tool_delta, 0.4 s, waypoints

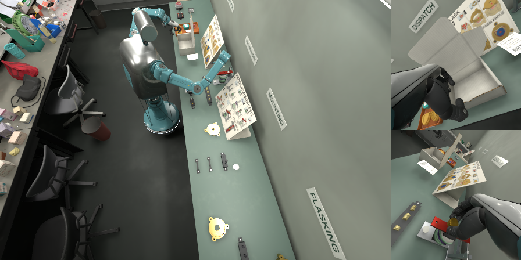R 166 986 1052, 0 100 0, 8 0 100, 19, tips 15 30 125, 24 63 125, 6 64 125. L -222 995 1529, 1 100 0, -93 1 -37, 24, tips 16 -20 106, 16 -74 107, 6 -43 74. Base. Camera 1168, -3 90 44, 100 3 0

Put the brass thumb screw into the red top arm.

R467519518500499460485t501516496i499494498m500492497 L500500500500500500501t500500500i500500500m500500500 B500500500
